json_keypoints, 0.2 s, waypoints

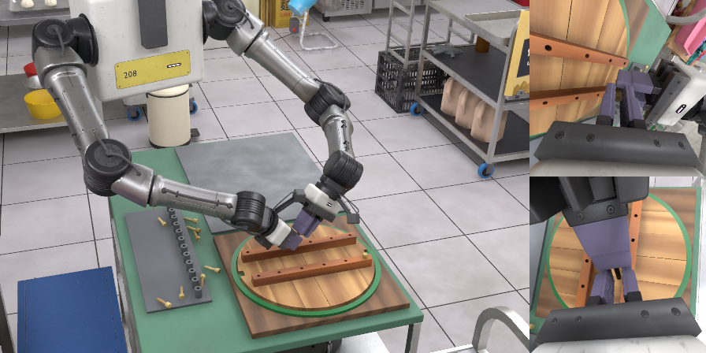R 560 131 983, 0 71 -71, 100 0 0, 16. L 560 161 1006, 0 -64 -76, 0 -76 64, 11. Base. Camera 1705 -666 1982, -73 46 -51, 52 85 1
{"right": {"points": [559.5, 46.5, 1068.5, 542.0, 131.1, 983.4, 577.5, 131.1, 983.4]}, "left": {"points": [559.7, 238.2, 1097.3, 560.1, 148.8, 1015.7, 560.0, 172.8, 995.5]}, "base": [0.0, 0.0, 0.000]}

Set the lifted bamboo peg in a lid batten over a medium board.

{"right": {"points": [559.7, 42.2, 1073.5, 542.2, 126.9, 988.4, 577.8, 126.8, 988.4]}, "left": {"points": [559.6, 239.6, 1099.3, 560.0, 154.6, 1014.1, 559.9, 169.9, 1001.2]}, "base": [0.2, -0.1, 0.000]}
